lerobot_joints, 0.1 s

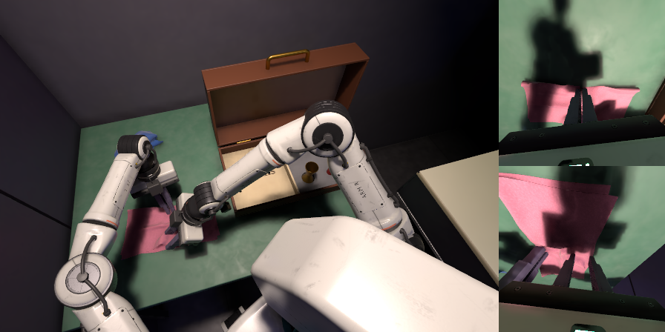R joints 135 -4 -133 102 -43 15 4, 438 142 839, 23 51 -83, -91 41 1, 34. L joints 103 9 -106 54 -65 99 31, 526 99 836, -23 5 -97, -20 -98 0, 4. Torso joints 207. Base. Camera 127 82 1584, 42 -32 -85, -61 -79 -1
{"right_j1.pos": 134.6, "right_j2.pos": -4.3, "right_j3.pos": -133.2, "right_j4.pos": 101.8, "right_j5.pos": -42.5, "right_j6.pos": 14.7, "right_j7.pos": 4.5, "right_grip.pos": 26, "left_j1.pos": 103.2, "left_j2.pos": 9.5, "left_j3.pos": -105.9, "left_j4.pos": 54.0, "left_j5.pos": -64.5, "left_j6.pos": 98.9, "left_j7.pos": 31.0, "left_grip.pos": 3, "t1.pos": 207.4, "forward.pos": 0.0, "left.pos": 0.0, "turn_left.pos": 0.0}

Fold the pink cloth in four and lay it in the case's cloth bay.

{"right_j1.pos": 134.3, "right_j2.pos": -4.7, "right_j3.pos": -133.4, "right_j4.pos": 101.5, "right_j5.pos": -42.5, "right_j6.pos": 14.5, "right_j7.pos": 4.6, "right_grip.pos": 19, "left_j1.pos": 102.7, "left_j2.pos": 9.5, "left_j3.pos": -106.0, "left_j4.pos": 54.0, "left_j5.pos": -64.7, "left_j6.pos": 98.5, "left_j7.pos": 30.9, "left_grip.pos": 5, "t1.pos": 207.0, "forward.pos": -0.2, "left.pos": 0.0, "turn_left.pos": 0.0}
